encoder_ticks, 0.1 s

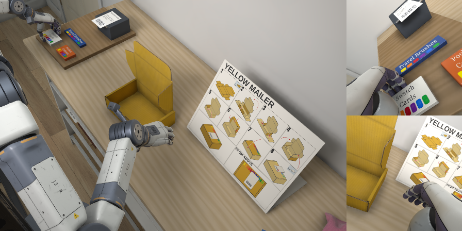R joints -3 58 -31 127 21 -53 62, 411 -229 987, 1 24 -97, 100 -4 0, 86, tips 15 -4 125, 21 97 126, 4 97 125, -12 98 121, -27 95 107. L joints -17 61 -2 74 82 -29 -23, 416 601 893, 0 0 -100, -100 -4 0, 53, tips 16 -11 124, 21 -79 125, 4 -79 125, -13 -79 122, -27 -75 109. Torso joints 899. Base. Camera 72 -798 1907, 38 51 -77, 80 -60 0
2009,2709,1698,3490,2282,1441,2755,86,15,-4,125,21,97,126,4,97,125,-12,98,121,-27,95,107,1853,2739,2030,2889,2978,1723,1782,53,16,-11,124,21,-79,125,4,-79,125,-13,-79,122,-27,-75,109,899,0,0,2048

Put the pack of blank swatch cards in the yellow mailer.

2008,2710,1698,3491,2281,1442,2756,86,15,-4,124,21,97,126,4,98,125,-12,98,122,-27,98,105,1815,2767,2054,2924,2977,1723,1817,38,15,-30,122,21,-68,124,4,-73,124,-12,-77,122,-27,-75,109,899,0,0,2048
